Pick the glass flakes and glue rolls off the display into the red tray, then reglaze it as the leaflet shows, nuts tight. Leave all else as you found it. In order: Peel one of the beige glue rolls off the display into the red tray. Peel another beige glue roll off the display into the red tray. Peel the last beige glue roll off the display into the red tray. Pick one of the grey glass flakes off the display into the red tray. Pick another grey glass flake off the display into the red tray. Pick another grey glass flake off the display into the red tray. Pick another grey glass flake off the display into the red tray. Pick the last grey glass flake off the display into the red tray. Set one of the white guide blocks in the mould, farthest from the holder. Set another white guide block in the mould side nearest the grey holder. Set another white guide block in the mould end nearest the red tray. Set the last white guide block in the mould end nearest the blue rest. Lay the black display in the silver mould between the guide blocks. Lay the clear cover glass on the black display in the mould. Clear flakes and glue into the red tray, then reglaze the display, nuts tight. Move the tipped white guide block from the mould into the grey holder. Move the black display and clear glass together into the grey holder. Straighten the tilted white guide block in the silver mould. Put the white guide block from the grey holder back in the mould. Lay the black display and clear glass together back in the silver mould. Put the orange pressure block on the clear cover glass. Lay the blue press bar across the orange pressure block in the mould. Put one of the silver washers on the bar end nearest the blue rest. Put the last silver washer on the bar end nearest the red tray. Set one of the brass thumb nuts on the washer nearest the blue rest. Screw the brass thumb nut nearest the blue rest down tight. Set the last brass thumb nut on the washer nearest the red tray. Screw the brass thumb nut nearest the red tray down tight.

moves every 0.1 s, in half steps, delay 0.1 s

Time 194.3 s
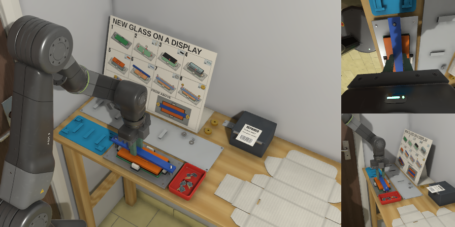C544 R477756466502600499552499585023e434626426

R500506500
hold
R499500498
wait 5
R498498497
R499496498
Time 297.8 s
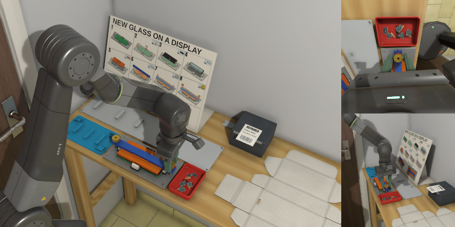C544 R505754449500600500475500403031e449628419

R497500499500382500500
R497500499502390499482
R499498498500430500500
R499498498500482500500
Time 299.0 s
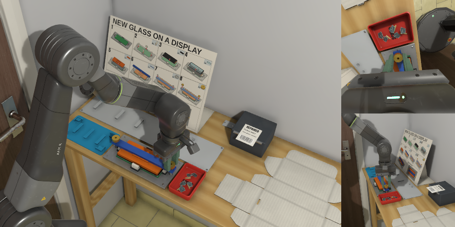C544 R505754449500600500418500443024e449628419

R497500499500618500500
R497500499500618500500
R497500499500618500500
R497500499500618500500
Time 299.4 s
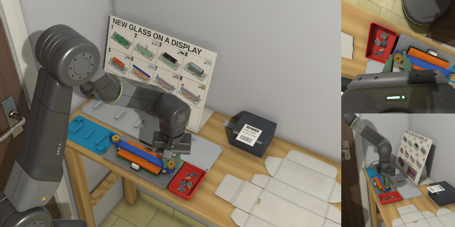C544 R505754449500600500404500529024e449628419

R497500499498618501500
R497500499498618501500
R497500499500618500500
R497500499500618500500
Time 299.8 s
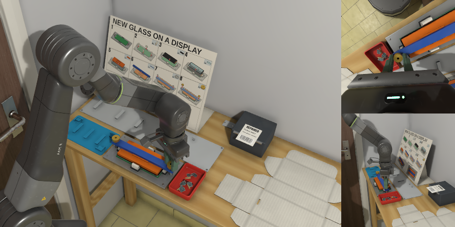C544 R505754449500600500463500593024e449628419

R497500499500618500500
R496500500500618500500
R496500500500618500500
R496500500500618500500
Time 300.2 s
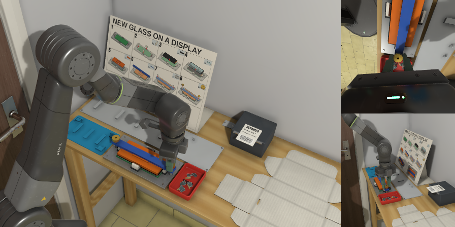C544 R505754449500600500549500587024e449628419

R496500500500618500500
R496500500500618500500
R497500499500618500500
R497500499501618502500
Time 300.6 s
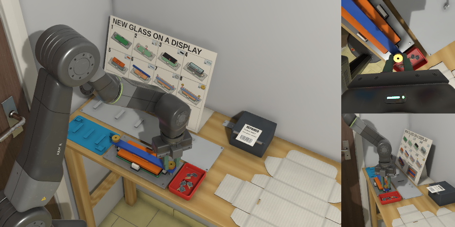C544 R505754449500600500599500516024e449628419

R497500499500618500500
R497500499498610501500
R497500499500568500500
R498500501500524500500
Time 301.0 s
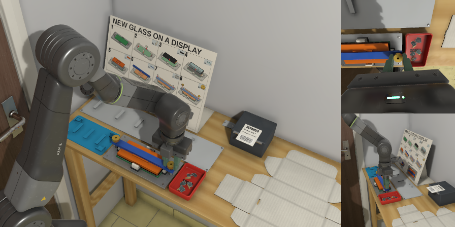C544 R505754449500600500584500446024e449628419

hold
hold
R497500499500498500510
R497500499500488500508
R497500499500448500500
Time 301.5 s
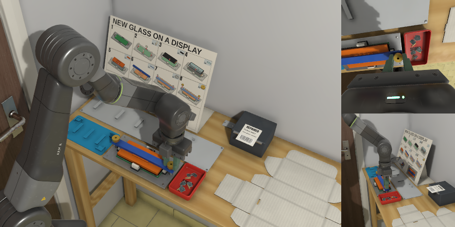C544 R505754449500600500584500445025e449628419

R498498501502404499500
R498498501503386501500
R499498498500384500500
R499500498500384500500
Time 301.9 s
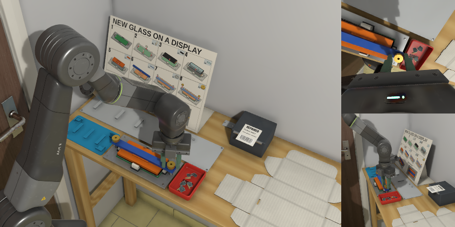C544 R505754450499600500599501512032e449628419

R497498499500382500500
R497498499500382500500
R497498499500382500500
R499500498501384502500
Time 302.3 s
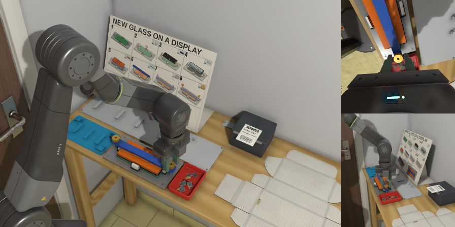C544 R505754449500600500553500585032e449628419

R499500498503384501500
R499498498502382499500
R497498499500382500500
R498498501500384500500
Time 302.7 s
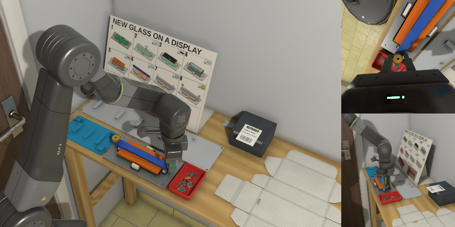C544 R505754449499600500467500594032e449628419

R500500500502384499500
R499498498502382499500
R498498497500382500500
R497498499500384500500
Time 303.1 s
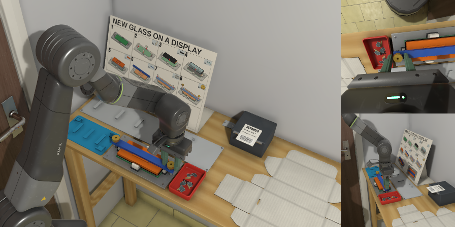C544 R505754449499600500406499534032e449628419

R498500501502384499500
R497500499502382499500
R499498498500382500500
R499498498500384500500
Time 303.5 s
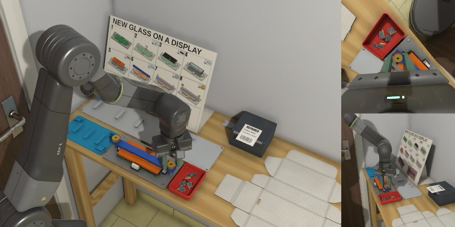C544 R505754449499600500415499448032e449628419

R499500498502384499500
R497500499502382499500
R497498499502382499500
R497498499500384500500
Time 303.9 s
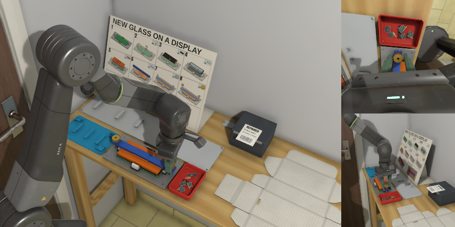C544 R505754449499600500487500401032e449628419

R499498498500392500481
R500498500502430499500
R499498498502480499500
R497500499500544500500
